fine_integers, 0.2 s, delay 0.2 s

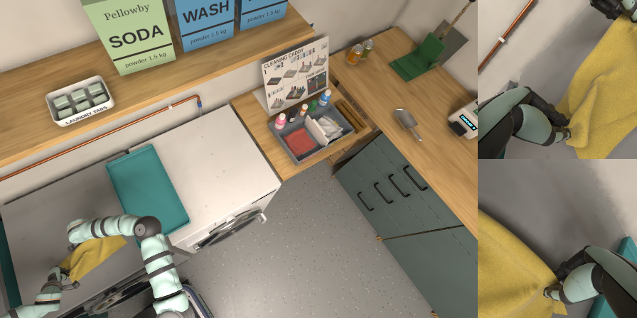R 564 -104 27, -39 -9 -92, 92 -9 -38, 0, tips 13 32 105, 19 41 105, 3 41 105. L 499 93 27, 3 0 -100, -100 -5 -3, 0, tips 12 -32 105, 20 -41 105, 4 -38 104. Base. Camera 116 -453 1234, 28 -27 -92, -60 -80 4
56449,-10385,2689,-21140,-19719,5125,0,1287,3233,10504,1923,4128,10518,302,4080,10499,49899,9346,2708,-22617,21526,-385,0,1156,-3170,10511,1994,-4088,10512,397,-3773,10435,0,0,0

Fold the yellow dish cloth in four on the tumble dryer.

56438,-10383,2693,-21138,-19718,5123,0,1360,4484,10078,1703,3257,10134,345,3771,10340,50189,9440,1847,-22609,21528,-392,0,1348,-4375,10141,1700,-3175,10174,411,-3722,10405,5,8,1
